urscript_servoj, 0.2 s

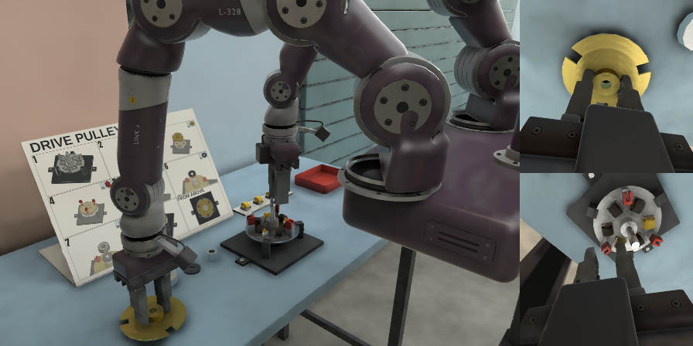R joints -41 30 29 94 0 27 -19, 354 67 984, 0 0 -100, 87 -49 0, 25. L joints 31 47 31 92 0 10 -31, 367 377 868, -1 0 -100, 0 -100 0, 34. Torso joints 823. Base. Camera -162 676 1344, 64 -68 -36, -73 -68 0
servoj([-0.7173, 0.5314, 0.4996, 1.6462, -0.0063, 0.4632, -0.3351]) # right
rq_move(187) # right
servoj([0.5497, 0.8165, 0.5492, 1.6004, 0.0000, 0.1815, -0.5455]) # left
rq_move(164) # left
set_torso([0.823])
set_base([0.000, 0.000, 0.0000])

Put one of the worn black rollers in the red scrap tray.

servoj([-0.7174, 0.5458, 0.5057, 1.6393, -0.0064, 0.4498, -0.3349]) # right
servoj([0.5497, 0.8144, 0.5488, 1.6017, 0.0000, 0.1828, -0.5456]) # left
rq_move(254) # left
set_base([0.000, 0.000, 0.0001])
